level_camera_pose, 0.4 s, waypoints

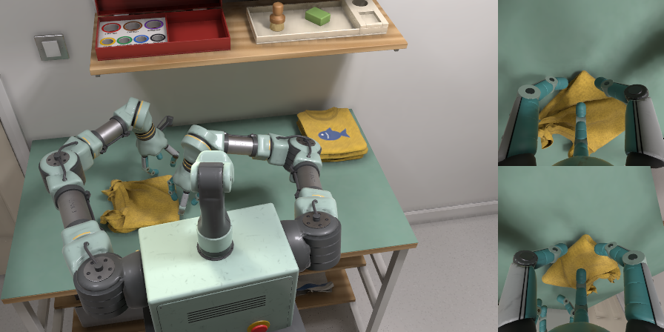R -179 1118 981, -24 97 -3, -88 -24 -41, 48, tips 0 -32 147, 28 16 146, -27 16 147. L -261 1118 1146, 18 97 16, 98 -16 -14, 48, tips 0 32 147, 27 -16 147, -27 -16 147. Base. Camera 1993, 1 70 71, 100 -1 0
R455779495476597497412476459048t500500500i500500500m500500500 L435779536518597516598484486048t500500500i500500500m500500500 B500500500

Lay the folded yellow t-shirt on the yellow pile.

R454780495477597497412478459039t500505500i495497499m505496499 L435781536517597515598485485039t500495500i495503499m505502499
